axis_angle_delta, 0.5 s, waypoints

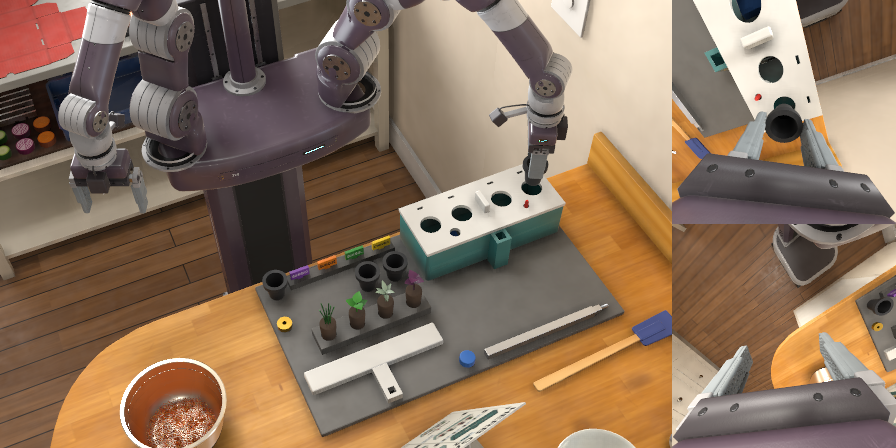R 182 -332 261, 0 0 -100, 42 91 0, 94. L 357 462 182, 0 0 -100, -87 49 0, 49. Base. Camera 1378 -324 1519, -60 21 -77, 38 92 -5

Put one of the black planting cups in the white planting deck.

right position: 0.0 -0.1 0.0
left position: 0.0 0.3 -1.4; rotation: 0.98 -0.12 0.13 0.5; gripper: 3.9
